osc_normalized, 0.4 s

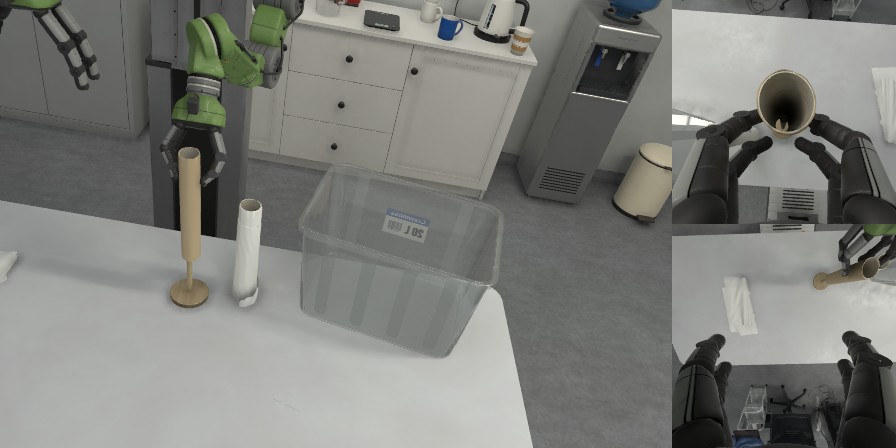R 635 -39 522, 0 0 -100, 0 100 0, 126, tips 18 -74 147, 18 74 147, -18 74 147, -18 -74 147. L 506 150 291, 54 2 -84, 5 -100 0, 34, tips 18 25 147, 18 -26 147, -18 -21 146, -18 21 146. Camera 1392 401 908, -80 3 -60, -8 98 15

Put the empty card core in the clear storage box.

[-0.005, -0.002, 0.046, 0.000, 0.000, 0.000, -1.00, 0.000, 0.000, 0.000, 0.000, 0.000, 0.000, 0.000, 0.000, 0.000, 0.000, 0.000, 0.000, -0.001, 0.001, 0.044, 0.000, 0.000, 0.000, 0.71, 0.000, -0.006, -0.002, 0.000, 0.016, 0.000, 0.000, 0.016, 0.000, 0.000, -0.016, 0.000]
